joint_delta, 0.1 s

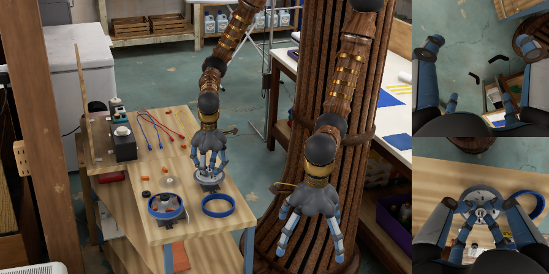R joints 42 28 -91 101 29 -99 21, 527 -29 74, 0 0 -100, 84 54 -1, 32, tips 0 -26 179, 26 0 179, 0 26 179, -26 1 179. L joints 17 21 18 95 -7 -116 53, 586 542 178, 0 0 -100, 0 -100 0, 195, tips 0 110 179, 110 0 179, 0 -110 179, -110 0 179. Torso joints 597. Base. Camera 1429 1243 1089, -50 -72 -49, -82 58 -1

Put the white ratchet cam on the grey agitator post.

R500500500500500500500504t500498500i503500500m500502500r498500500 B500500500
